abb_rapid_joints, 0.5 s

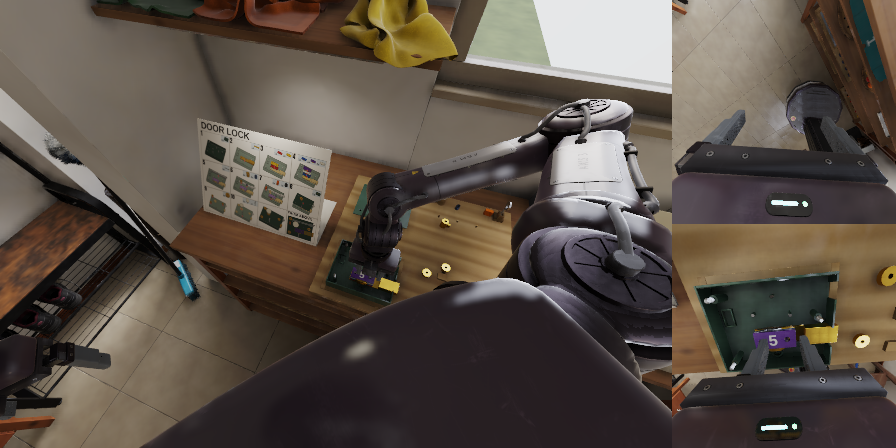R joints 80 67 -112 127 -66 -22 16, 305 -249 72, 0 0 -100, -77 -64 0, 44. L joints -10 120 10 136 -67 19 146, 334 311 264, 0 0 -100, 0 -100 0, 110. Torso joints 798. Base. Head -30 56. Camera 117 -35 697, 49 -29 -83, -50 -86 0
T_ROB_R: MoveAbsJ [79.5,67.4,-112.4,127.0,-65.6,-22.1,15.7], vmax, fine, tool0;
T_ROB_R: g_MoveTo 44.4;
T_ROB_L: MoveAbsJ [-10.5,119.8,10.3,136.4,-66.8,18.6,145.7], vmax, fine, tool0;
T_ROB_L: g_MoveTo 110.0;
Set_torso [798.0];
Set_base [0.0,0.0,0.0];
Set_head [-30.2,55.5];

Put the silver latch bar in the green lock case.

T_ROB_R: MoveAbsJ [75.5,95.5,-115.9,135.9,-58.5,-26.6,-7.5], vmax, fine, tool0;
T_ROB_R: g_MoveTo 26.8;
T_ROB_L: MoveAbsJ [-10.6,119.8,10.4,136.3,-66.8,18.6,145.7], vmax, fine, tool0;
Set_head [-30.1,55.5];
